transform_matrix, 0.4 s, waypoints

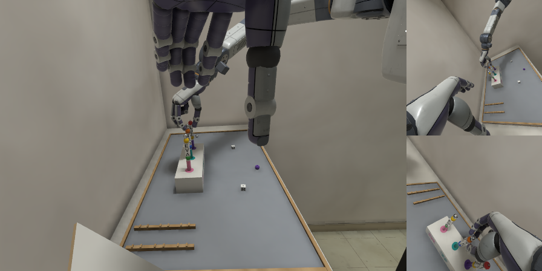R 559 -263 189, -1 0 -100, 94 35 -1, 20, tips 15 29 124, 24 64 125, 6 64 125, -10 41 65, -21 39 59. L 479 151 363, 11 -23 -97, -40 88 -26, 96, tips 15 12 123, 21 -106 124, 4 -106 125, -13 -107 122, -28 -104 102. Base. Camera 493 349 408, 3 -92 -39, -100 -1 -7
right matrix: -0.347 0.938 -0.005 0.559 0.938 0.347 -0.003 -0.263 -0.001 -0.006 -1.000 0.189; gripper: 0.020; thumb: 0.015 0.029 0.124; index: 0.024 0.064 0.125; middle: 0.006 0.064 0.125; ring: -0.010 0.041 0.065; little: -0.021 0.039 0.059
left matrix: -0.910 -0.399 0.109 0.479 -0.414 0.880 -0.233 0.151 -0.003 -0.257 -0.966 0.363; gripper: 0.096; thumb: 0.015 0.012 0.123; index: 0.021 -0.106 0.124; middle: 0.004 -0.106 0.125; ring: -0.013 -0.107 0.122; little: -0.028 -0.104 0.102
base: 0.000 0.000 0.000

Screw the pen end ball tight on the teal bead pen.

right matrix: -0.717 0.697 -0.004 0.561 0.697 0.717 -0.003 -0.264 0.001 -0.005 -1.000 0.190; middle: 0.006 0.065 0.126; ring: -0.010 0.040 0.066
